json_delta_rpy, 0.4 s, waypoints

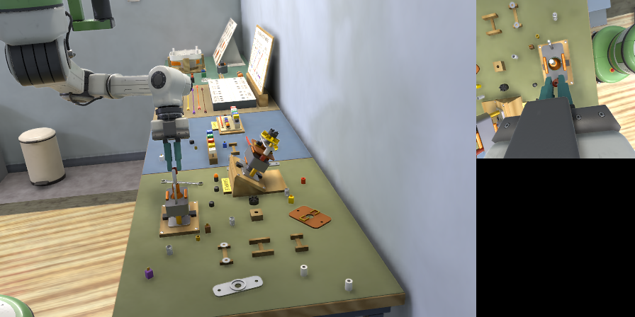R 579 68 137, 0 -41 -91, -100 0 0, 13. Base. Camera 658 -991 608, 8 91 -40, 99 -11 -6

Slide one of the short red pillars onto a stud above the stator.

{"arm": {"position": {"x": 0.4, "y": 0.1, "z": -28.7}, "grip": 0.00}, "base": {"forward": -0.1, "left": 0.0, "turn_left": 0.0}}
